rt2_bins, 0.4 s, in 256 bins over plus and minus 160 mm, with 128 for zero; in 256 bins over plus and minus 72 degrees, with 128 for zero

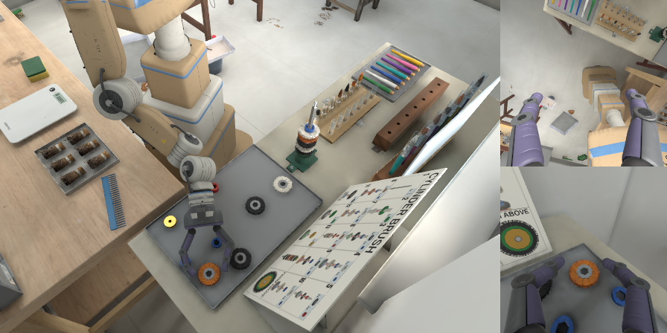R 454 -651 40, 46 -79 -40, -87 -50 0, 58, tips 0 -38 146, 0 37 147. L 421 213 479, 0 0 -100, 0 -100 0, 126, tips 0 75 146, 0 -74 147. Base. Camera 622 -822 804, -20 51 -83, 93 37 1

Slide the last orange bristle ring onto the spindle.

0 127 127 119 128 128 128 136 128 128 128 128 128 128 128 128 128 128 128 128 0 128 128 128 128 128 128 128 128 128
